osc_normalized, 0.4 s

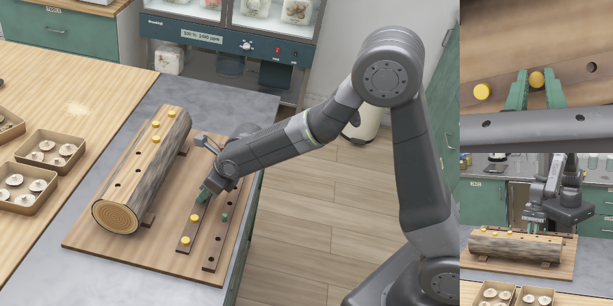R 261 -524 44, 20 -36 -91, -88 -47 0, 19. Camera 773 69 838, -54 -55 -64, -76 65 9

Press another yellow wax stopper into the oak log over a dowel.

[0.017, -0.028, 0.191, 0.000, 0.000, 0.000, 1.00]
